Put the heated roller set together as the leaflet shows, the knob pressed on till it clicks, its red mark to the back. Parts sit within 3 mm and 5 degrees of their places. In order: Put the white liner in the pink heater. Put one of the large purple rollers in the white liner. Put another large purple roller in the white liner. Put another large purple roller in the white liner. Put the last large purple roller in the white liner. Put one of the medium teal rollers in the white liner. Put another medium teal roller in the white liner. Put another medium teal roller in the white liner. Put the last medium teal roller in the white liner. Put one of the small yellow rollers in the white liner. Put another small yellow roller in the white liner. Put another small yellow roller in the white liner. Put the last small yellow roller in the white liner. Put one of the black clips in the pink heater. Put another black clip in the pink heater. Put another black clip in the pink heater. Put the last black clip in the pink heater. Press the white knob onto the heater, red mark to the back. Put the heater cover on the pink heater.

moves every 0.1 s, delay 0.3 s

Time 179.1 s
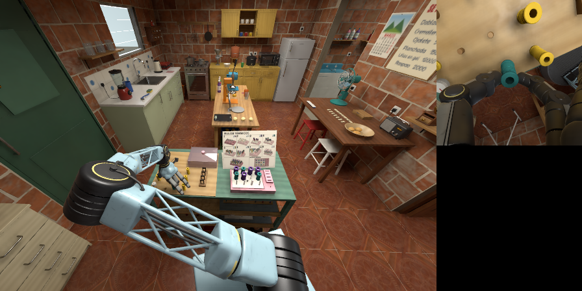C540 R425704393508600496585491448022t500476675i530613667m500522677r470614665e433576298 E485541

R534467500499504500500i500496502r500492505e514475496
R543477501499505500500i500497502r500492504
R549488502500506499500i500497501r500492504
R552494502500506499500i500497501r500494503
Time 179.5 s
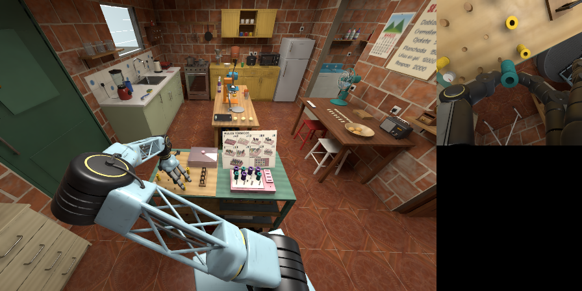C540 R432687393507600496583492445022t500476675i530606671m500522677r470605671e437566295 E485541

R553496501499506500500e511488510
R554497501499506500500i500496502
R554498501500506499500i500495502
R554498501500506499500
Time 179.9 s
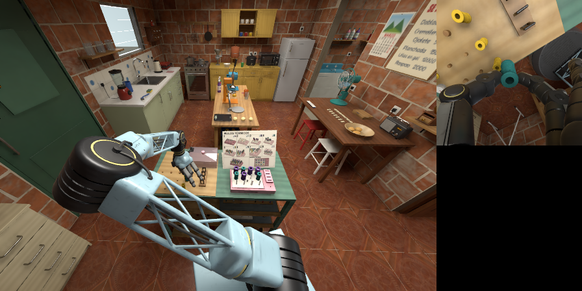C540 R453682394506600495578492438022t500476675i530601673m500522677r470596676e443557296 E485541

R553497501500506499500i500496501e511492515
R553497501500506499500e511494516
R553498500500506499500e513494518
R554498501500506499500e514494520
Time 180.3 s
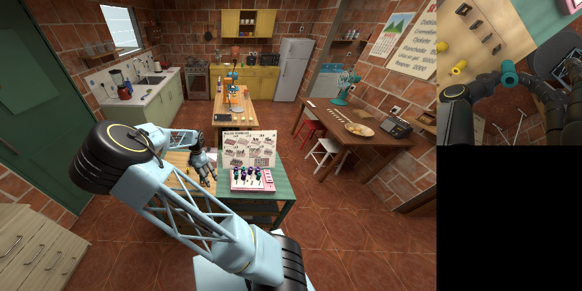C540 R477681394506600494572492431022t500476675i530596676m500522677r470595676e449551302 E485541

R554497502500506500500e515495522
R553497501499506500500
R553497500499506499500
R553497501500506499500
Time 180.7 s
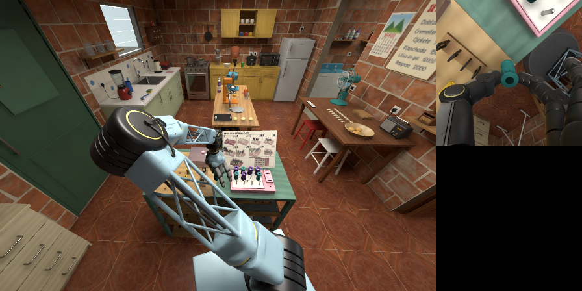C540 R501680395505600494566492425022t500476675i530594676m500522677r470595676e455548310 E485541

R554497501500506499500
R554497501500506499500e519499527
R553497501500506500500e519501527
R552498501500506500500
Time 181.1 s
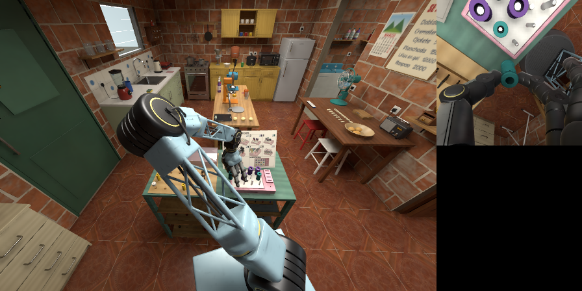C540 R524679395505600493559491419022t500476675i530594676m500522677r470595676e464545321 E485541

R548498501500506499500
R541498501500505499500
R529502500
R516508500500502500500
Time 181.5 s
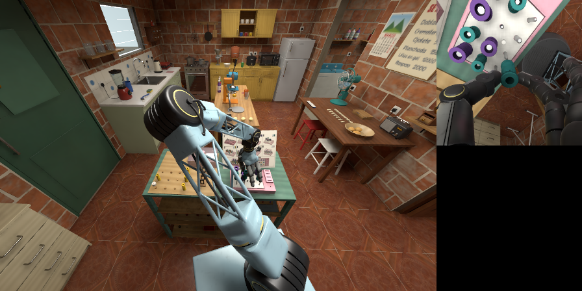C540 R547678396504600492551491414022t500476675i530594676m500522677r470595676e473545333 E485541

R507508500
R502504500
hold
hold
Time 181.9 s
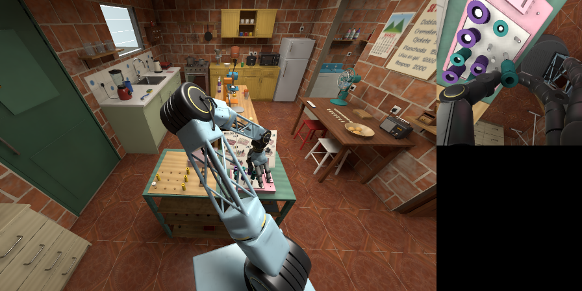C540 R558680396503600492547491412022t500476675i530594676m500522677r470595676e480546342 E485541

hold
R500505500501500499500
R500511500
R500513500501500500500
R501511500
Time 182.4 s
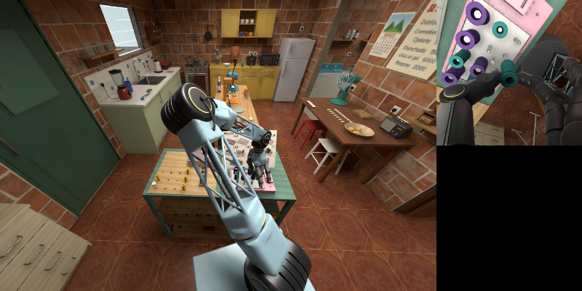C540 R558680396503600492547491412022t500476675i530594676m500522677r470595676e481547342 E485541

R501509500501500500500
R500509500e498505505
R499513500e498508507
R500517500e501509509
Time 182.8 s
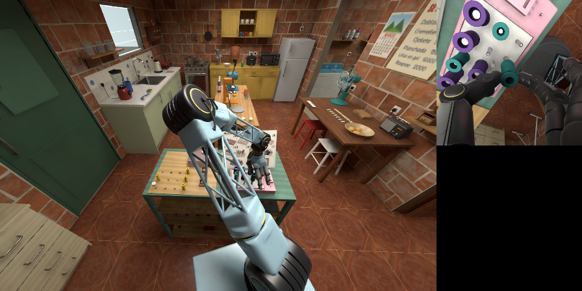C540 R558685396504600493547492412022t500476675i530594676m500522677r470595676e481548345 E485541

R501519500e502510510
R500518500e502509510
R500514500e501506508
R500509500e501504505
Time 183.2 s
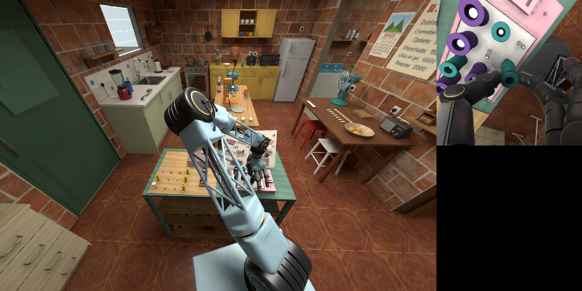C540 R558691396504600494547493412022t500476675i530594676m500522677r470595676e481551348 E485541

Re501502502
R500501500
hold
hold
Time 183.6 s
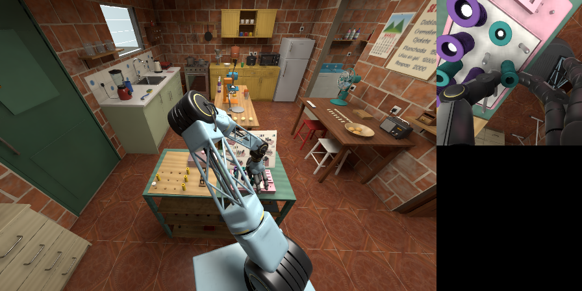C540 R558698396504600494547492412022t500476675i530594676m500522677r470595676e481555351 E485541

Rt500512496m500483494
Rt500504499m500494499
Rt500499500m500500501
Rm500501500
hold
Rt500499500m500500499
Rt500497500i500502499m500502500r500502499
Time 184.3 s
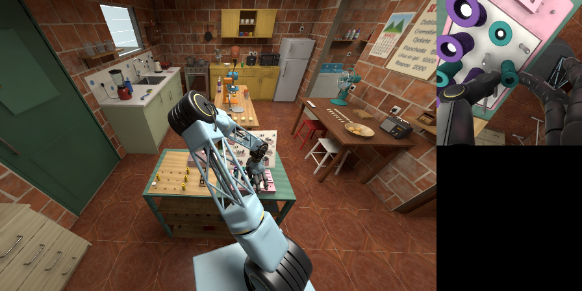C540 R558698396504600494547493412025t500475675i530594676m500523678r470595676e481555351 E485541

Rt500495500m500504500
hold
Ri500512494r500512493
R500498500i500519489m500502500r500517490
R500491500t500499500i500517490r500516490
R499482500i500516489r500513491
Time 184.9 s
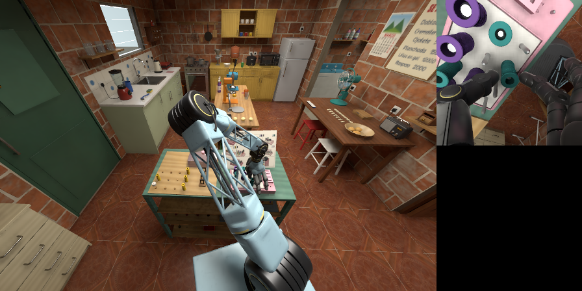C540 R558698396504600494547493412034t500470675i530596675m500527678r470597675e481555351 E485541

R493474502i500512492r500510493
R483472505r500508494
R471481508i500504497r500506495e481496479
R459493511r500504496e475504481
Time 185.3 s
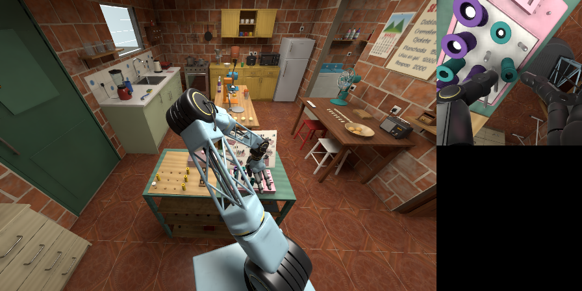C540 R558692396504600494547493412036t500470675i530618662m500529678r470616663e481553349 E485541

R452502514i500501499r500503498e474509484
R449505514e475511485
R448506514e476512486
R448506514i500502498e477512486
